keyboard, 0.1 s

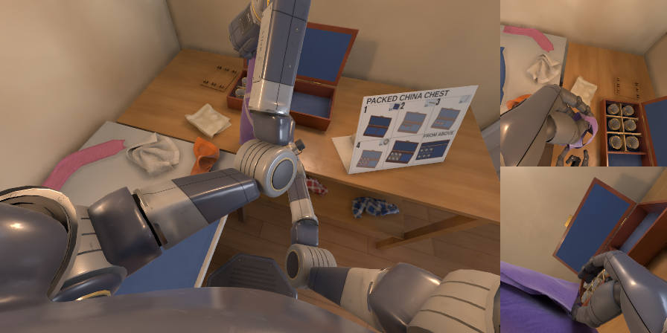R 78 527 545, -72 -16 68, 68 0 73, 43, tips 15 18 124, 24 76 125, 6 76 125, -10 40 67, -21 39 59. L 12 259 531, 29 69 66, 93 -37 -2, 0, tips 16 -53 120, 26 -58 126, 4 -46 121, -10 -43 56, -22 -41 51. Base. Head 9 59. Camera 1477, 0 86 52, 100 0 0

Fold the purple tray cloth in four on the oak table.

R> i1 j2
